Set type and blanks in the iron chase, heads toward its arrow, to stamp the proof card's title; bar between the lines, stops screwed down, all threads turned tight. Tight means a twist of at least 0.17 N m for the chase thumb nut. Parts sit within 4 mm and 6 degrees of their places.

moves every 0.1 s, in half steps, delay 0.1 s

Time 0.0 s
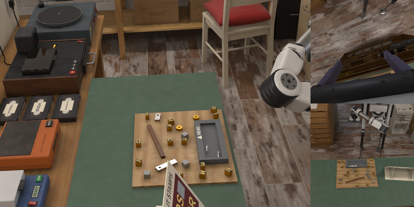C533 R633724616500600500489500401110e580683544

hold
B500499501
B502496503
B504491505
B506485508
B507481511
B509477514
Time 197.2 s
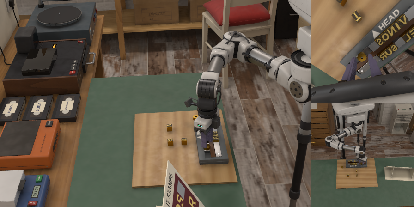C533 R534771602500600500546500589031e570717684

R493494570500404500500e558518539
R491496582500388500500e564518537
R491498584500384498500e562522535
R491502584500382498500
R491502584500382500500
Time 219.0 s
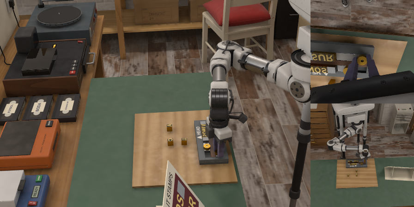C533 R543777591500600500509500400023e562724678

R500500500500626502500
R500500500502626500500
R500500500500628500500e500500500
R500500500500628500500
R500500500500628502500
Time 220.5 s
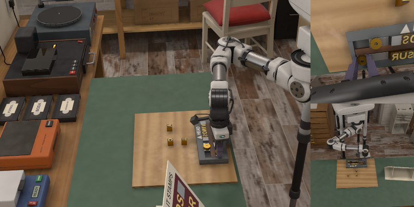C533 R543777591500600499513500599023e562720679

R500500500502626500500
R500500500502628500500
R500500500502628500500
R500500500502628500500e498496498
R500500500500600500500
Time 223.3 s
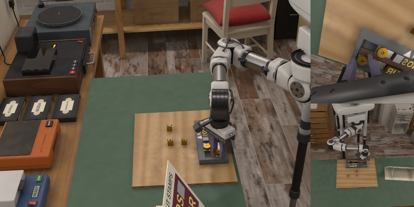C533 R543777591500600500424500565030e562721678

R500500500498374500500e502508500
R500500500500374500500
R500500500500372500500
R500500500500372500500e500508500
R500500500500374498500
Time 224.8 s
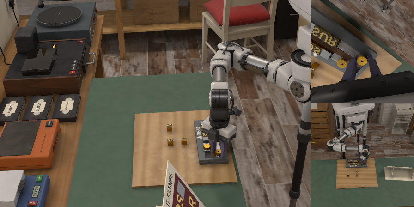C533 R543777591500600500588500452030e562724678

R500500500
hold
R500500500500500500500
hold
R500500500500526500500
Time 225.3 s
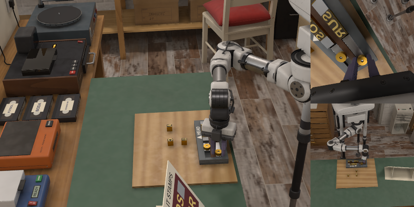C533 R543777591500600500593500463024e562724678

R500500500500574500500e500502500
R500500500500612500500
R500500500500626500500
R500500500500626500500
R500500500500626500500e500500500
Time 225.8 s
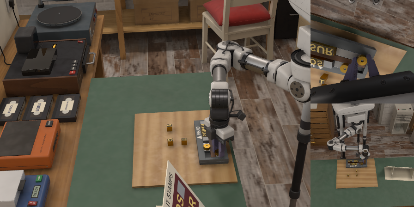C533 R543777591500600500531500405024e562724679

R500500500502628500500
R500500500502628500500
R500500500500628500500
R500500500500626500500e500500498
R500500500500626500500
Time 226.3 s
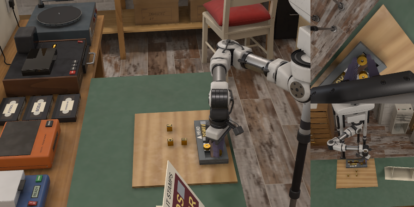C533 R543777591500600500428500431024e562723678

R500498500500628502500
R500498500500628502500
R500498500500628500500
R500498500500626500500
R500498500500626500500e500498500
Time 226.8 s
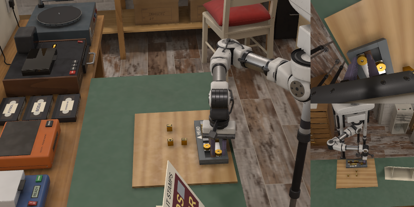C533 R543777591500600500406500535024e562721679

R500498500500628500500
R500498500502628500500
R500498500502628500500
R500498500500626500500e500494498
R500498500500626502500
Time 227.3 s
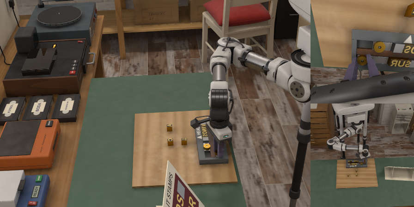C533 R543777591501600500491500600024e562720679

R500498500502626502500e498500500
R500498500502628500500
R500498500500628500500
R500498500500628500500
R500498500500628500500
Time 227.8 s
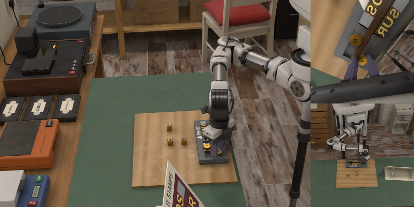C533 R543777591500600500591500541024e562719679

R500498500500600500500
R500498500500552500500
hold
hold
hold
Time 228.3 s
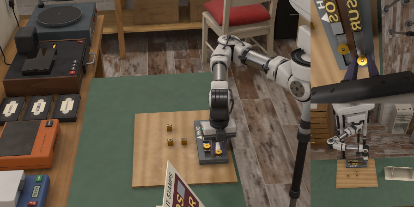C533 R543777591500600500600500508024e562718679

hold
hold
R500496500
hold
hold
R500496500500500500510
R500496500500500500505
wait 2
R500500500500474500500
R500500500500426500500
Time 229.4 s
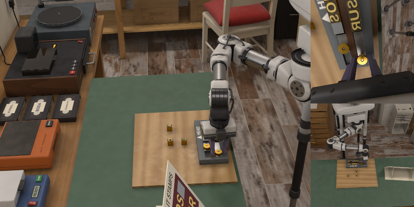C533 R543776591500600500600500510029e562718679

R500500500500388500500e500508500
R500500500500374500500
R500500500500374500500
R500498500500374500500
R502502500500372500500e500512502
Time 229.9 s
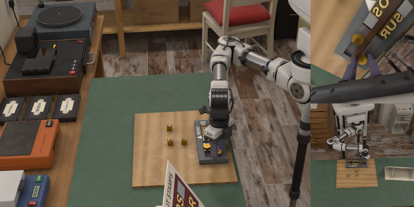C533 R543776591500600500547500588029e562719679

R500502500500372500500
R500500500500374500500
R500500500500374500500e500508502
R500500500500372500500
R500500500500372500500
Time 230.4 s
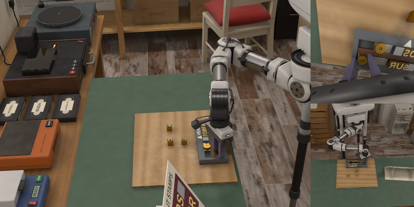C533 R544776591500600500441500580029e562721678

R500500500500372500500e500506500
R500500500500374498500
R500500500500374498500
R500500500500374500500e500506500
R500500500500372500500
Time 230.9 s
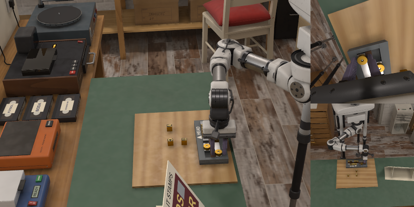C533 R543776591500600500402500481029e562722678

R500500500500372500500
R500500500500372498500
R500500500500374498500
R500500500500374500500
R500500500500374500500e500512500
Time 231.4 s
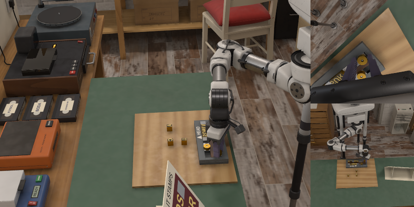C533 R543776591500600500474500403029e562723678

R500500500500372500500
R500500500500372498500
R500502500500374500500
R500500500500374500500e500508500
R500500500500400500484
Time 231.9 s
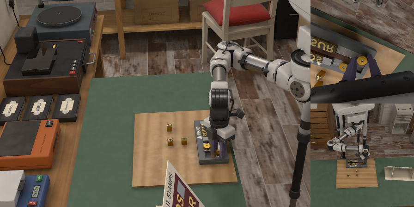C533 R544777591500600500576500435029e562725678

R500500500500446500500
hold
hold
hold
hold
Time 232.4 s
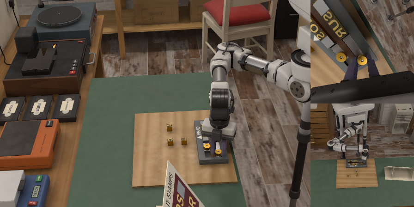C533 R543777591500600500594500465023e562725678

R500500500500526500500
R500500500500574500500
R500500500500610500500
R500500500500622500500
R500500500500624500500e500500500
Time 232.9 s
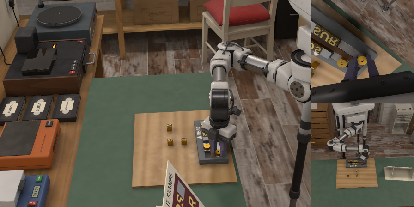C533 R543777591500600500553500415023e562724678

R500498500500624500500
R500498500500624500500
R500498500500624500500
R500498500500624500500e500498500
R500498500500624500500
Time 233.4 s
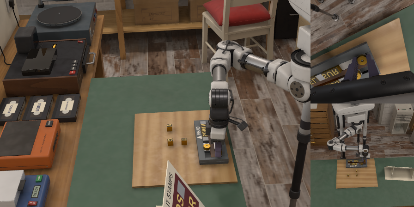C533 R543777591500600500449500414023e562723678

R500498500500624500500
R500498500502624500500e498496498
R500500500502626500500
R500500500500626502500
R500500500500618502500
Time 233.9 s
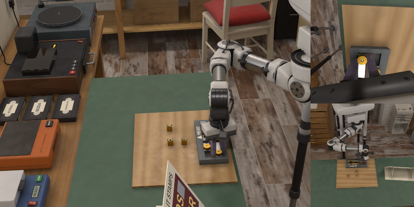C533 R543776591500600500400500495023e562722678

R500500500500604500500
R500500500500590500500
R500500500500582500500
R500500500500574500500e500502500
R500500500500568500500
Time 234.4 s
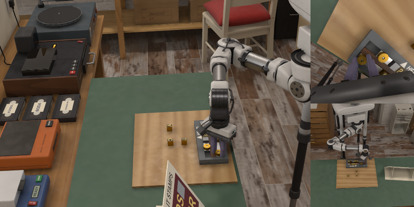C533 R543776591500600500430500571024e562721678

R500500500500564500500
R500500500500560500500
R500500500500554500500
R500500500500546500500
R500500500500532500500
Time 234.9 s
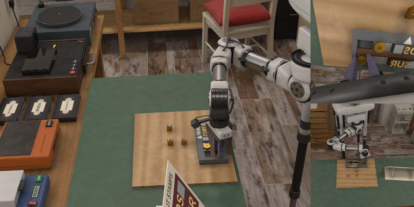C533 R543777591500600500475500597024e562720679

R500500500500516500500
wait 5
R500502500
hold
hold
R500502500500530500500
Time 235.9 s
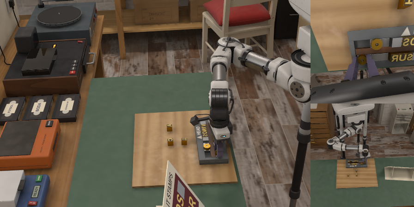C533 R543777591500600500485500599023e562720679

R500502500500560500500e500504500
R500502500500574500500
R500502500500572500500
R500500500502548500500
hold
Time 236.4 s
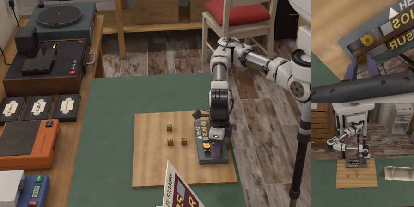C533 R543777591500600500536500593025e562720679

R500500500500504500500
hold
R500500500500506500500
R500500500500530500500
R500500500500558500500
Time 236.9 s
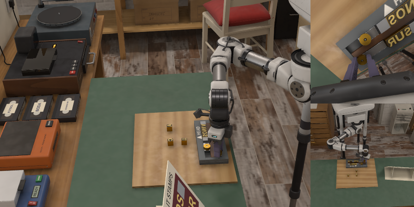C533 R543777591500600500545500589024e562719678

R500500500500574500500
R500500500500572500500
R500500500500546500500
hold
hold
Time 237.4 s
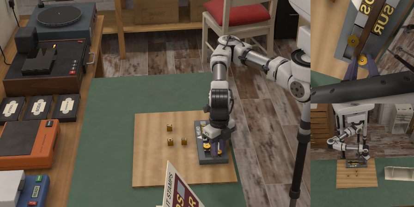C533 R543777591500600500580500560024e562718679

hold
R500500500500502500510
R500500500500502500506
hold
hold
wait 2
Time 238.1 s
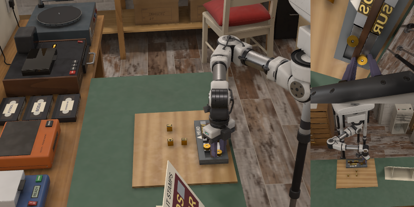C533 R543777591500600500581500559030e562718679

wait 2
R500482500e500500500
R500462500
R500442500
R498434502500500500540
R486444508
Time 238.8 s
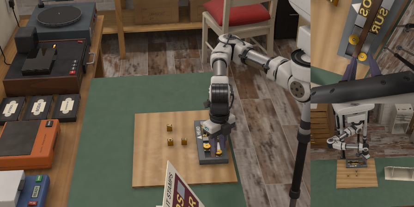C533 R544768591500600500581500559030e563714678

R470458516
R448454527
R430442535
R420434541e512460502
R418434543e512444496
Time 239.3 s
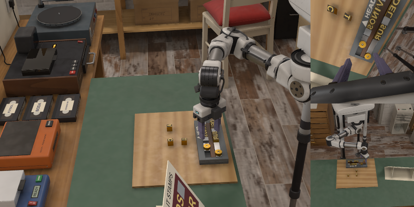C533 R530752598500600499580500559070e565707680

R422434541e508446492
R430440537e498466488
R448456527
R468474518
R486490506
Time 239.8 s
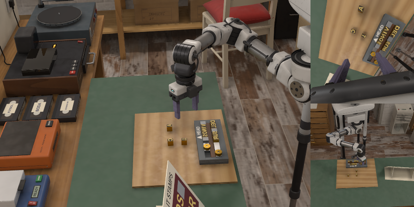C533 R515740606500600499580500559070e566699678

hold
R500500500
hold
hold
hold
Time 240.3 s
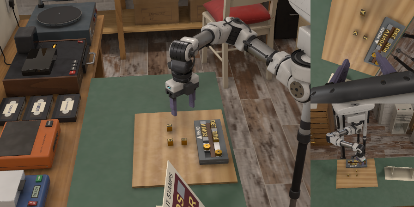C533 R514739607500600500580500559070e566699678

hold
hold
hold
hold
hold
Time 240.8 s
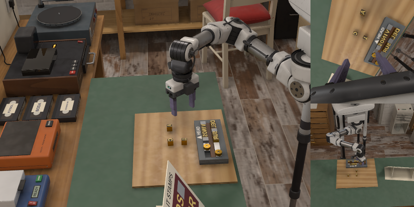C533 R514739607500600500580500559070e566699678

done
